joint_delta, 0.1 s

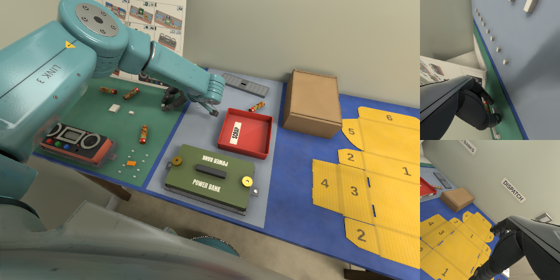R joints -8 74 76 126 94 -111 22, 314 -453 313, 0 0 -100, 100 0 0, 96, tips 15 -12 123, 21 106 124, 4 106 125. L joints 101 16 -132 78 62 -100 81, 536 316 13, -40 70 -60, -86 -51 -1, 13, tips 15 -28 125, 15 -67 126, 6 -43 72. Torso joints 252. Base. Head 18 57. Camera 157 22 471, 52 17 -84, 31 -95 0

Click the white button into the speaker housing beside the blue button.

L510505504511502493497499t500500500i499500499m500500502 B500500500
